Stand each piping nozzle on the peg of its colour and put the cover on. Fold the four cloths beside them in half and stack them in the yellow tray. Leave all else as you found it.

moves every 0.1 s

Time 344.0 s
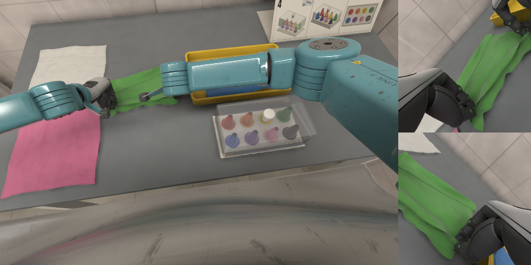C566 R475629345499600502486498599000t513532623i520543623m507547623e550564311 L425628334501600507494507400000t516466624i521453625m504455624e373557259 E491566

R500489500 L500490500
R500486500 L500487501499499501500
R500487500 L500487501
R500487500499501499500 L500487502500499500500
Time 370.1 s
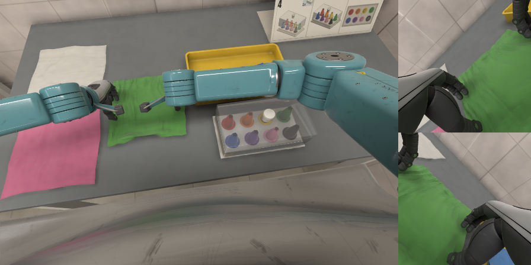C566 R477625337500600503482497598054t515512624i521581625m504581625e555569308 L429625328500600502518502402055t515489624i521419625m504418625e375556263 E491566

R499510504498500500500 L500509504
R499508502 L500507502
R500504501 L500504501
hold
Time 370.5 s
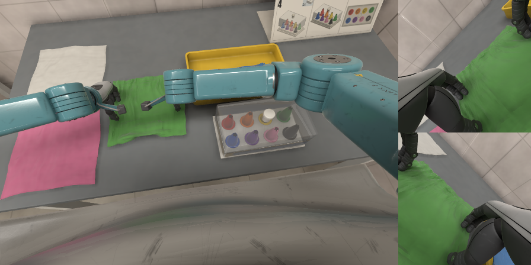C566 R476628338500600501482499598054t515512624i521581625m504581625e554570308 L429628329500600501518501402055t515489624i521419625m504418625e376557263 E491566

hold
R500501500
L499500500499500500500
hold
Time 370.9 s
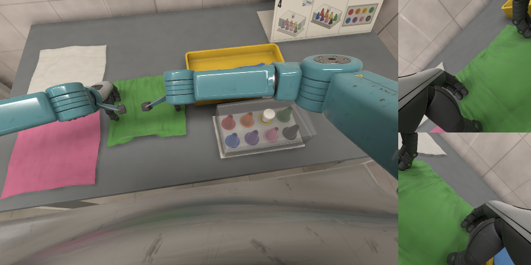C566 R476628338500600501482499598054t515512624i521581625m504581625e554570308 L429628329500600500518500402055t515489624i521419625m504418625e376557263 E491566

hold
hold
L500501500
R500502500 L500502500
R500503500 L501503500
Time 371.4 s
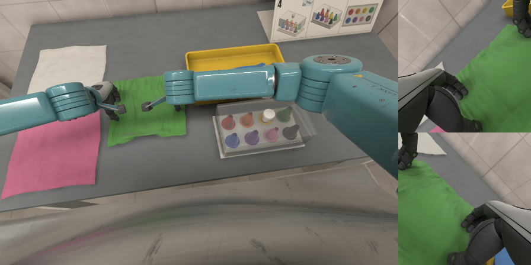C566 R476628338500600501482499598054t515512624i521581625m504581625e554570308 L429628330500600500518500402055t515489624i521419625m504418625e377558263 E491566

R500504500 L501504500
R500504500 L500504500
R500504500 L500503500
R500504500 L500504500
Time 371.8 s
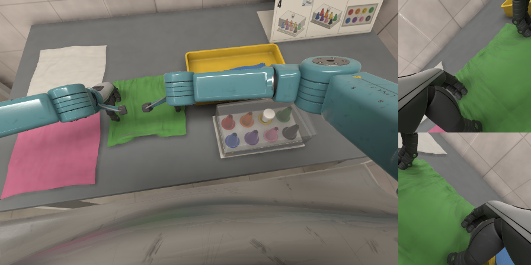C566 R476629339499600501482499598055t515512624i521581625m504581625e554570308 L429629330500600500518500402055t515489624i521419625m504418625e377558264 E491566

hold
Rt500500501
Rm501501500 Li500499500
Lm500499501
Lt500499500
hold
Lt501498500i500499500
Lm501498501
Rt501500500m499500500
hold
R501504500500500499500
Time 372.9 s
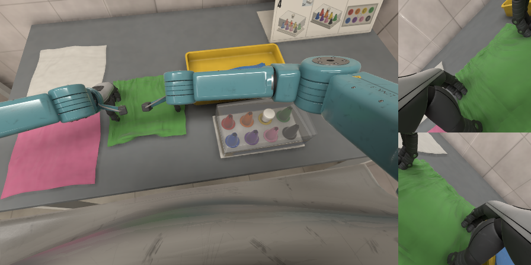C566 R476629339500600501482499598055t515512625i521581625m504582625e554570308 L429629330499600500518501402055t515489624i521418625m504419625e377558264 E491566

R501504500499500499500t501499500 L500503499500500500500
Rt501499500 Lt500497500m500497501
R501503500499500500500
Rm500500501 L500504500500500499500
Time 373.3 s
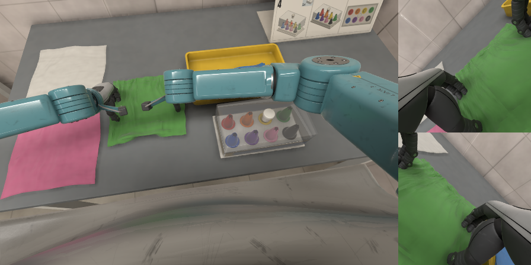C566 R476629339500600499481501598055t515512625i521581625m504582625e554570308 L429629330499600501518501402055t515488624i521418625m504418625e377558264 E491566

Ri500501500 Lt500498501
R501504500t501499500 L500503500
hold
Lt501498500
hold
Rt501500500m500501501
Rt500505500i500495500m500495500 Lt501496499i500505500m500505500
hold
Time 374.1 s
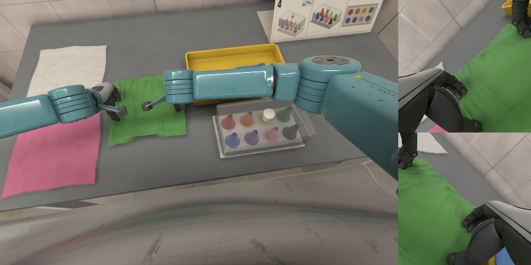C566 R476629339500600500481500598055t515511624i521582625m504581625e554570308 L429629330500600501518501402055t515488625i521418625m504418626e377558263 E491566

Ri500495500 Lt500495500i500505500m500505500
Rt500505500i500495500m500501500 Lt500495500i500505500m500505500
Ri500495500m500501500 Li500505500m500505500
Ri500495500 L500504499t500495500i500505500m500506500
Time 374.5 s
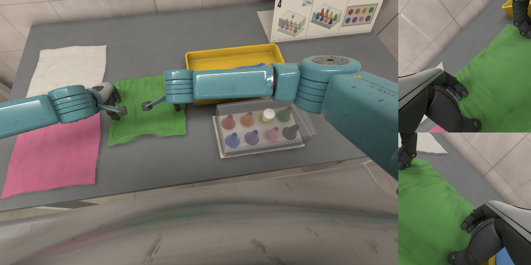C566 R476629339500600500481500598050t515513625i521576625m504581625e554570308 L429629330500600501518501402048t515486624i521425625m504421626e377558263 E491566

Rt500505500i500495500 Li500505500m500506500
Lt500495500i500505500m500501500
Rt500505500i500494500 Lt500495500i500505500
Rt500506500i500499500 Lt500494500i500505500
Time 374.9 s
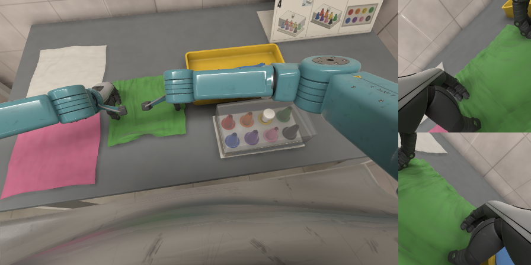C566 R476629339500600500482500598047t515515625i521574626m504581625e554570308 L429629330500600502518502402042t515484625i521432625m504422626e377558263 E491566

Li500505500
Rt500505499 Lt500494500i500505500
Rt500506499 Lt501498499i500505500
L499503500i500505500
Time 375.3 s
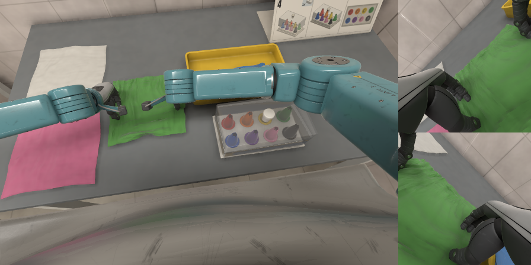C566 R476629339500600500482500598044t515520624i521575626m504581625e554570308 L429629330500600501518501402039t515483625i521438625m504421626e377558263 E491566

Rt500504500 Li500505500
Rt500503500 Lt500499500i500505500
Rt500503500 L500504499i500505500
Rt500504500 Li500506500
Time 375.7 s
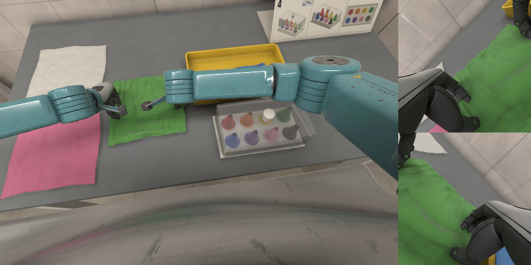C566 R476629339500600500482500598041t515522624i521575626m504581625e554570308 L429629330500600502518502402035t515482624i521442626m504422626e377559263 E491566

Li500507500
Rt500505500 Lt500497500i500503499m500501500
Lt501485498i499511496m500506499
R501503500 L500504498t502472493i499518491m500511497
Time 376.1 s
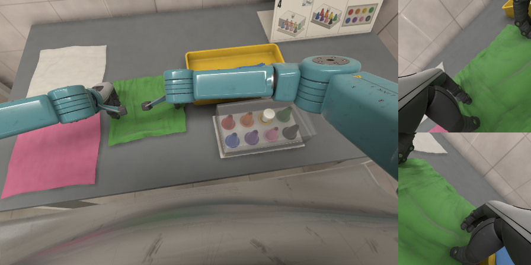C566 R476629339500600500482500598041t515522625i521575626m504582625e554570308 L429629330500600502518502402029t515481624i521450625m504423626e377559263 E491566

Rt501512497i500490498m500496499 Lt503464489i499519489m500514496
R500504500t502524493i500482496m500491499 Lt503472490i498514492m500513497
Rt503532488i499476493m500488498 L500502499
Ri499481494m500490498 L500502499i498516492m500506499
